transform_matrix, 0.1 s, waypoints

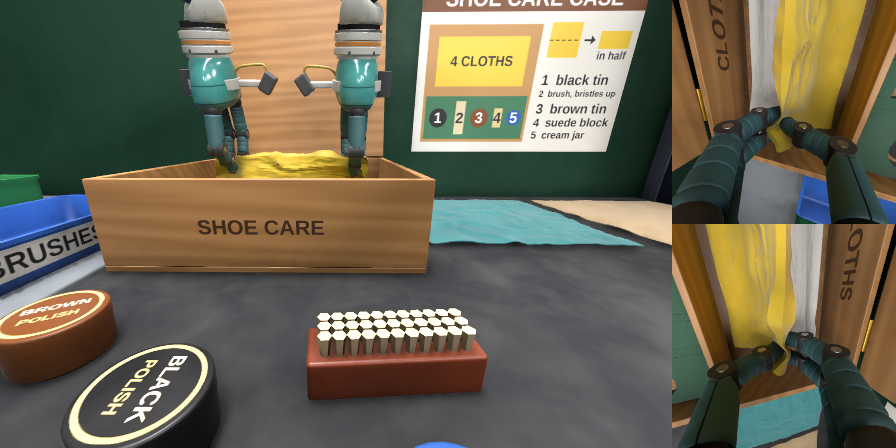R 621 -28 84, 27 0 -96, 96 -1 27, 0, tips 0 -7 141, 12 3 144, -12 4 145. L 623 163 86, 28 1 -96, -96 -1 -28, 0, tips 0 4 140, 12 -6 145, -12 -7 145. Base. Head 0 17. Camera 182 0 125, 96 0 -29, 0 -100 0
right matrix: 0.006 0.964 0.265 0.621 1.000 -0.006 0.000 -0.028 0.001 0.265 -0.964 0.084; gripper: 0.000; thumb: 0.000 -0.007 0.141; index: 0.012 0.003 0.144; middle: -0.012 0.004 0.145
left matrix: 0.008 -0.960 0.279 0.623 -1.000 -0.006 0.005 0.163 -0.003 -0.279 -0.960 0.086; gripper: 0.000; thumb: 0.000 0.004 0.140; index: 0.012 -0.006 0.145; middle: -0.012 -0.007 0.145
base: 0.000 0.000 0.000
head: 0.000 0.299

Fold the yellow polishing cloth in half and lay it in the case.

right matrix: 0.005 0.948 0.319 0.647 1.000 -0.005 -0.001 -0.027 0.001 0.319 -0.948 0.056; thumb: 0.000 0.013 0.130; index: 0.012 -0.016 0.134; middle: -0.012 -0.017 0.134
left matrix: 0.007 -0.962 0.273 0.649 -1.000 -0.006 0.005 0.164 -0.003 -0.273 -0.962 0.058; thumb: 0.000 -0.014 0.129; index: 0.012 0.015 0.134; middle: -0.012 0.012 0.135
base: 0.000 0.000 -0.001
head: 0.002 0.297
